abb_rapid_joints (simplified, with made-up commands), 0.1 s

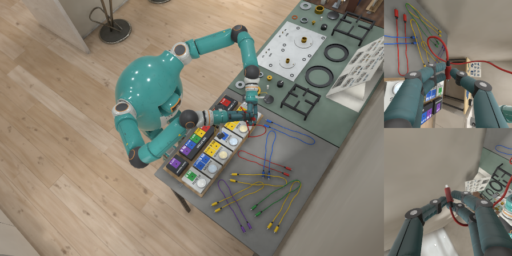R joints 115 56 -47 83 83 -50 -131, 644 -15 504, 69 69 -22, -51 25 -82, 1, tips 0 -9 144, 12 14 146, -12 4 145. L joints 100 75 -65 102 -69 34 -26, 603 82 264, 48 -75 -46, 3 -51 86, 6, tips 0 12 145, 12 -12 147, -12 -11 146. Torso joints 441. Base. Camera 919 -520 1475, -38 30 -87, 78 61 -13
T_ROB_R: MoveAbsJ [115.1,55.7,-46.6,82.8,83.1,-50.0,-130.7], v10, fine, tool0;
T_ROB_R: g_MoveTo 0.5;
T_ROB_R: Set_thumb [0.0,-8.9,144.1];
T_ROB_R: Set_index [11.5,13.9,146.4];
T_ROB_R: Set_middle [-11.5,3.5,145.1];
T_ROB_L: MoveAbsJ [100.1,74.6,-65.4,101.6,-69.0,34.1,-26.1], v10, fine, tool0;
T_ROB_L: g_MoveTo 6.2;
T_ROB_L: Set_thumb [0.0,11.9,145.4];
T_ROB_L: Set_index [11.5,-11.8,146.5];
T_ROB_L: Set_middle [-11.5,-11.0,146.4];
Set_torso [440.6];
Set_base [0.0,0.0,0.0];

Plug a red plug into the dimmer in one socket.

T_ROB_R: MoveAbsJ [121.0,53.4,-46.2,76.0,82.5,-51.4,-138.8], v400, fine, tool0;
T_ROB_R: g_MoveTo 0.0;
T_ROB_R: Set_thumb [0.0,-0.7,140.2];
T_ROB_R: Set_index [11.5,4.1,142.6];
T_ROB_R: Set_middle [-11.5,-0.5,143.3];
T_ROB_L: MoveAbsJ [98.2,70.8,-69.5,103.1,-75.8,31.0,-37.5], v400, fine, tool0;
T_ROB_L: g_MoveTo 0.0;
T_ROB_L: Set_thumb [0.0,-5.0,137.3];
T_ROB_L: Set_index [11.5,1.9,140.6];
T_ROB_L: Set_middle [-11.5,3.2,140.2];
Set_base [0.0,-0.1,0.0];
